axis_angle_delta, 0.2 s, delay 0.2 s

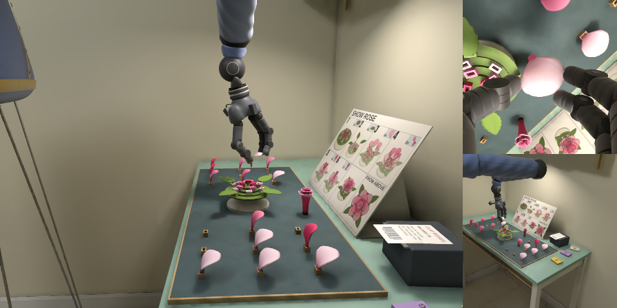R 786 -37 949, 26 -5 -96, 89 39 22, 40, tips 0 -32 177, 15 35 178, -15 27 177. Base. Camera 435 -926 1174, 28 93 -23, 96 -30 -2

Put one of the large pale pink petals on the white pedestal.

position: -1.4 -9.5 -0.1; rotation: -0.01 0.13 -0.99 6.9; gripper: 2.4; thumb: 0.0 0.7 -0.1; index: 0.0 -1.1 -0.2; middle: 0.0 -0.2 0.0
base: 0.0 0.0 0.0
